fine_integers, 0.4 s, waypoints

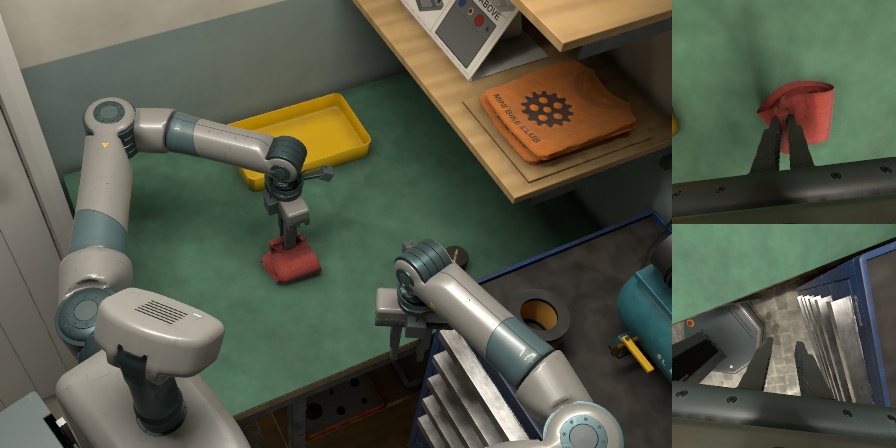R 483 -78 192, 1 0 -100, 72 -70 0, 34. L 543 333 55, 0 0 -100, -28 -96 0, 12. Base. Camera -115 -509 1449, 43 45 -78, 75 -66 3
48314,-7837,19183,28936,12216,85,3404,54337,33285,5503,-31061,4406,-63,1158,0,0,0

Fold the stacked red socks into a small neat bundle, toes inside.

48318,-7838,19174,28940,12219,96,3404,54705,34820,6325,-31067,4381,-62,4644,3,-8,-3
